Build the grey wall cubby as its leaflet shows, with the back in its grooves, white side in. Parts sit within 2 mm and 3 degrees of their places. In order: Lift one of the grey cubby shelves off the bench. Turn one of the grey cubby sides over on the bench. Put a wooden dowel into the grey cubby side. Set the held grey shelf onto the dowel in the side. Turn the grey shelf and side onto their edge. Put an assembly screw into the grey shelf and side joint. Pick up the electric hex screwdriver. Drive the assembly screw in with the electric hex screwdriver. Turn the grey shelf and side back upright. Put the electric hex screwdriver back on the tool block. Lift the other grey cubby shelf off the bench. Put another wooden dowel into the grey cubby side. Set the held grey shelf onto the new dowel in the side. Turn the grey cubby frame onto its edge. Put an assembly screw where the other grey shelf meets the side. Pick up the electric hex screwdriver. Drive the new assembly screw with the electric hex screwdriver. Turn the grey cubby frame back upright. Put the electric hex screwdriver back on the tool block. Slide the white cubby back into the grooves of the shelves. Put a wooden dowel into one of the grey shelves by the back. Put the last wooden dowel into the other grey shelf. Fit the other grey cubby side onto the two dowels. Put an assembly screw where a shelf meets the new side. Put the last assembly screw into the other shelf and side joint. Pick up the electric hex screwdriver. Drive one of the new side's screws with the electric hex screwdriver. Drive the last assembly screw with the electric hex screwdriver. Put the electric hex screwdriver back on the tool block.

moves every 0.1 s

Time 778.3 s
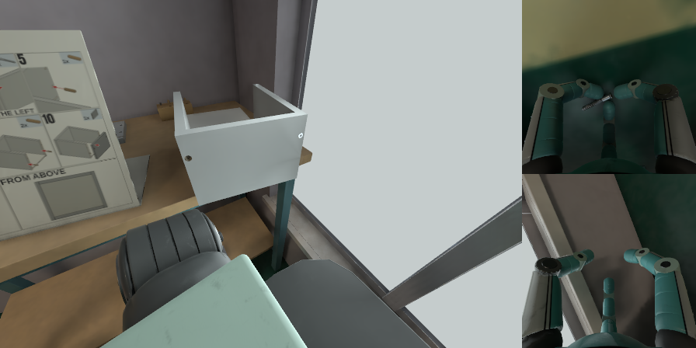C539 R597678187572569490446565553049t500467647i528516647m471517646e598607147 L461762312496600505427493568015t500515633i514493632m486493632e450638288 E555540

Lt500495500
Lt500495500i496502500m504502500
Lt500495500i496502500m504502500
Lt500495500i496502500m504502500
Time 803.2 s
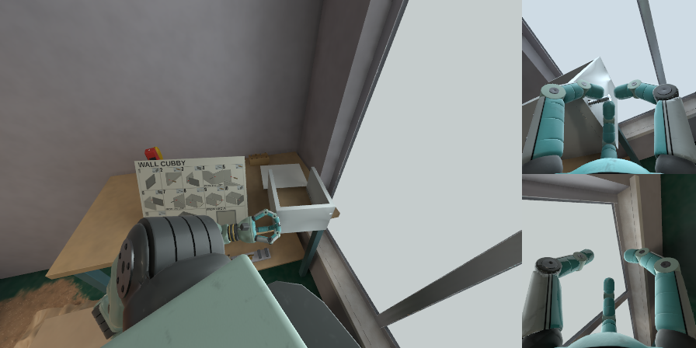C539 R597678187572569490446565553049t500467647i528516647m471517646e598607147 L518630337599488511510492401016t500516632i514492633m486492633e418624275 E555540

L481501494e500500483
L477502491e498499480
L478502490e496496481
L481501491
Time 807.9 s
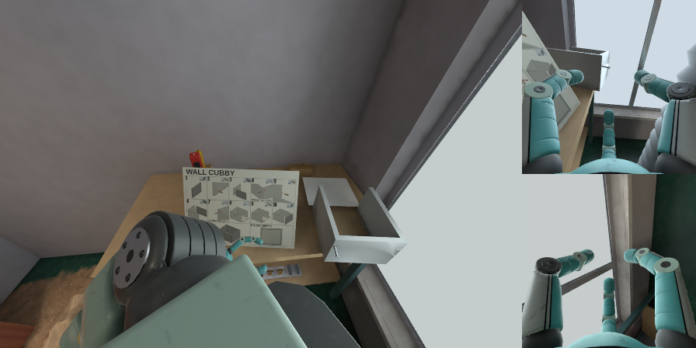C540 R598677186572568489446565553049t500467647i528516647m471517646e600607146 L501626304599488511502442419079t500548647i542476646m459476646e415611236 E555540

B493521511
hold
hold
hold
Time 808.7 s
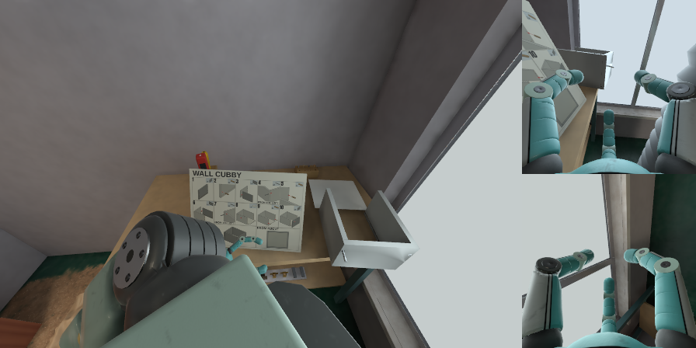C539 R598677187572569490446565553049t500467647i528516647m471517646e599607147 L501626304599488511502442419079t500548647i542476646m459476646e414612237 E555540

hold
hold
L497492504500499500500e503501496
L492484510500497499500e505502494
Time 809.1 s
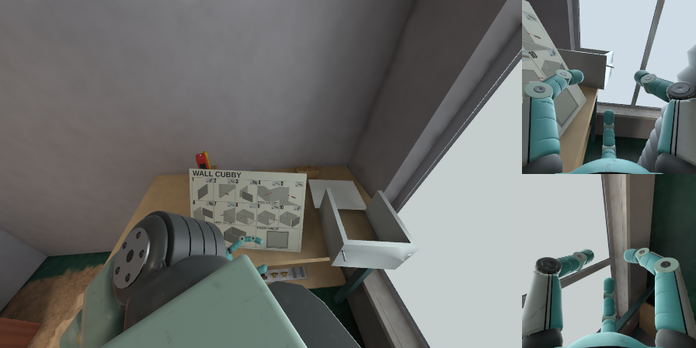C539 R597678187572569490446565553049t500467647i528516647m471517646e598607147 L500625305599489511503442419079t500548647i542476646m459476646e414612238 E555540

L484470520500494498500e507502492
L477458528499491497500e510504491
L471447534499489497500e509504494
L467442538499488497500e507506499
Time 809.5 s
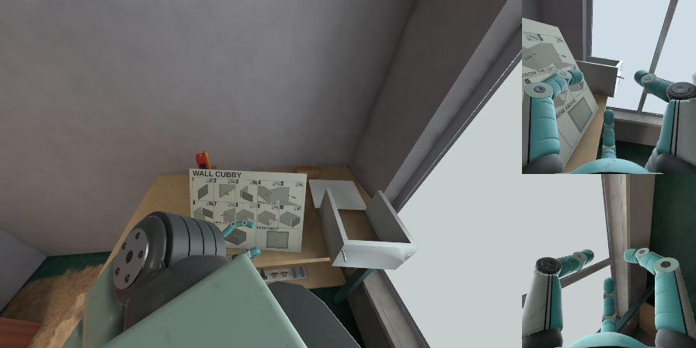C539 R598677187572569490446565553049t500467647i528516647m471517646e599607147 L494613313597487520508441420080t500548647i542476646m459476646e416612235 E555540

L466440540500488498500e503507507
L465440541500488499500e497505515
L464441542501489500500e491504522
L462442542501489501500e486501529
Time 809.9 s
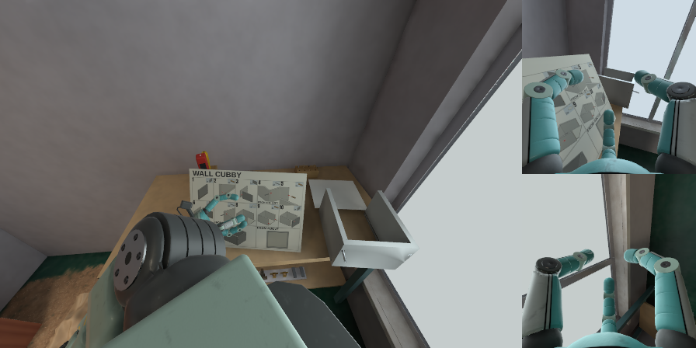C539 R598677187572569490446565553049t500467647i528516647m471517646e598607147 L484596326594487531518441421080t500548647i542476646m459476646e415614239 E555540

L461444543502490502500e484501535
L459445544502490503500e479495539
L458448544503490505500e477492544
L455450545503491506500e476489547
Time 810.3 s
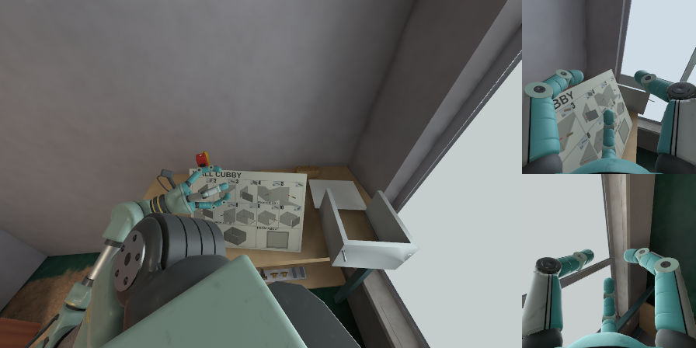C539 R598677187572569490446565553049t500467647i528516647m471517646e599607147 L472580340591490540528444422080t500548647i542476646m459476646e409612250 E555540

L452454546504491508500e477488549
L450458546505492509500e480487552
L447464547506492511500e480483551
L445470547506493511500e484484551
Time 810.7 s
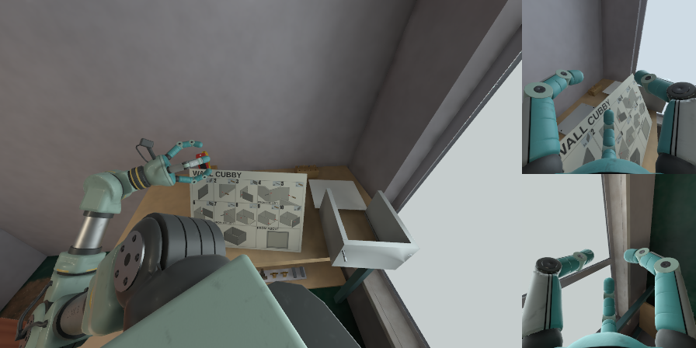C539 R598677187572569490446565553049t500467647i528516647m471517646e599607147 L457568354588497547539451422080t500548647i542476646m459476646e402608265 E555540

L443478547507493512500e485481547
L442486547507493512500e487479542
L443497546508494513500e489479537
L444507546508494513500e496486538
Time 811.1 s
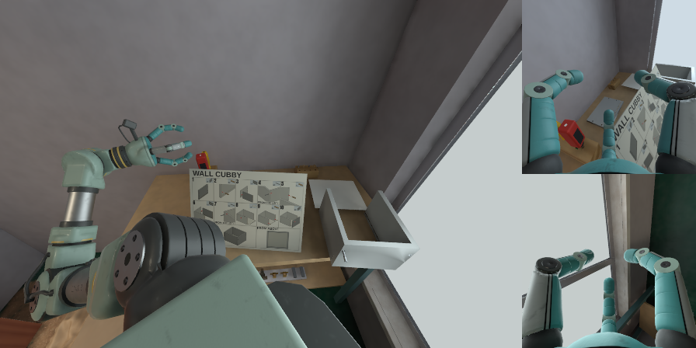C539 R598677187572569490446565553049t500467647i528516647m471517646e599607147 L439565368585504552550462422080t500548647i542476646m459476646e398602279 E555540

L447518545508495512500e504496541
L451528545508495511500e508501540
L458539543508497510500e511503538
L465548541508498510500e512504535
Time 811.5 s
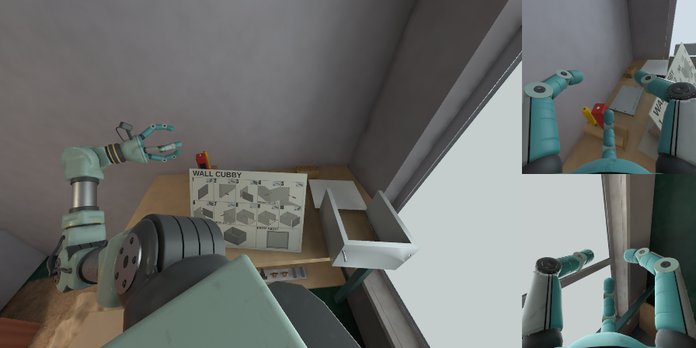C539 R598677187572569490446565553049t500467647i528516647m471517646e599607147 L425573382582509556557475421080t500548647i542476646m459476646e399601291 E555540

L475556538508500510500e515506534
L483562535507502509500e517507533
L492566531507503509500e520509534
L498569528507505509500
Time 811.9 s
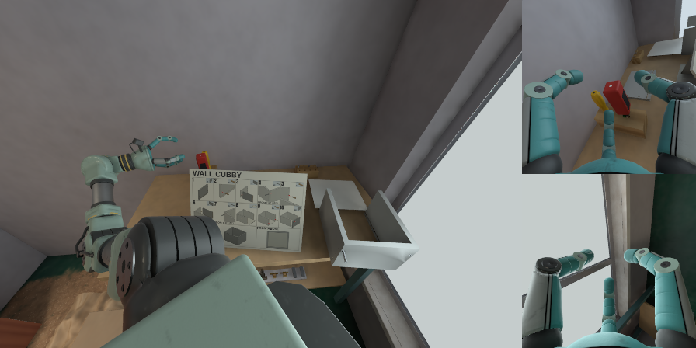C540 R598677187572569490446565553049t500467647i528516647m471517646e599607147 L419592393582512555556487419080t500548647i542476646m459476646e404603301 E555540

L505568524507506509500
L509564521507506508500
L510553515505506506500
L508539510504504505500
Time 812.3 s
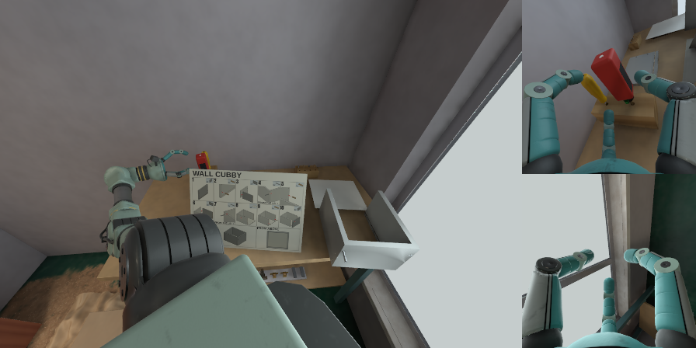C540 R598677186572569490446565553049t500467647i528516647m471517646e599607146 L421612399585514551552497414080t500548647i542476646m459476646e411604311 E555540

L505523505
hold
hold
hold
hold
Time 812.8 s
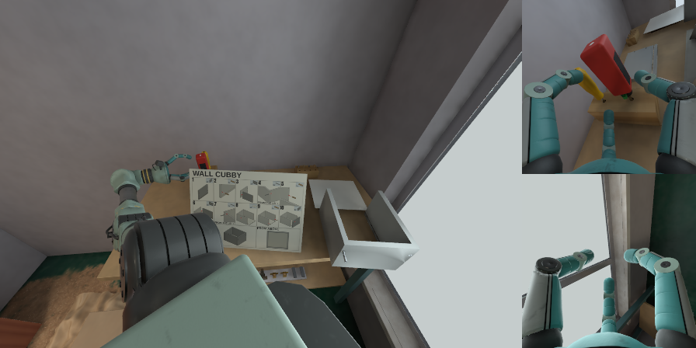C540 R598677186572569490446565553049t500467647i528516647m471517646e599607146 L422616401585516550551499414080t500548647i542476646m459476646e412604314 E555540

hold
hold
hold
L500497498
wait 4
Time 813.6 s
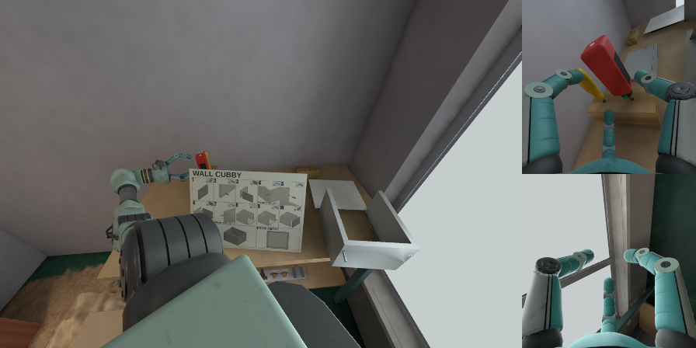C540 R598677186572569490446565553049t500467647i528516647m471517646e599607146 L422616401585516550551499414080t500548647i542476646m459476646e412604314 E555540

L501500502500503499500
L503502505499506498500
L508503510499508496500
L513504514499509496500e514470543
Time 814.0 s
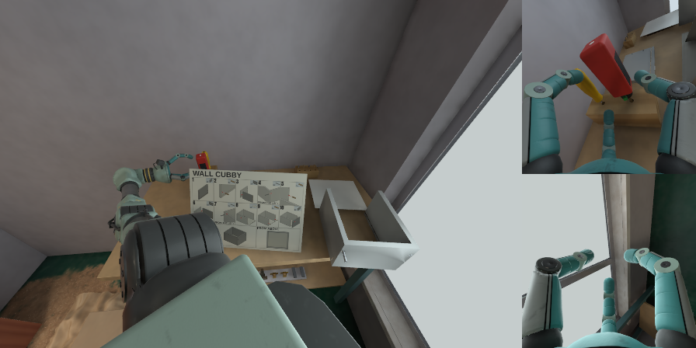C540 R598677187572569490446565553049t500467647i528516647m471517646e599607147 L424617402588514545546497411080t500548647i542476646m459476646e413600319 E555540

L521503515e517484534
L527502514e518500521
L528502511e515511508
L523501509e513512503
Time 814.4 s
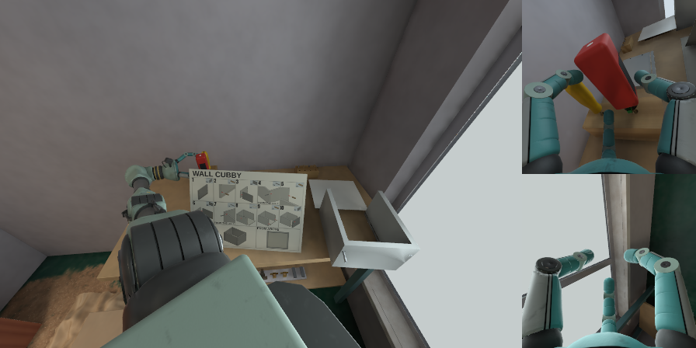C540 R598677186572569490446565553049t500467647i528516647m471517646e599607146 L430618406590512541542496409080t500548647i542476646m459476646e418598326 E555540

L515500505e508509502
hold
L503499500
hold
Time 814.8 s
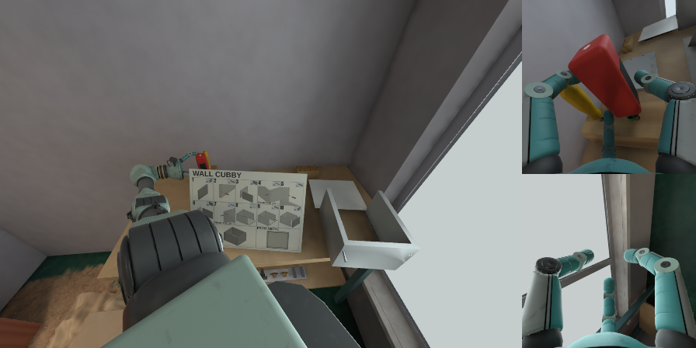C540 R598677186572569490446565553049t500467647i528516647m471517646e599607146 L434619408590512541542496409080t500548647i542476646m459476646e420600327 E555540

hold
hold
Lt500495500i496503500m504503500
hold
Lt500495500i496502500m504503500
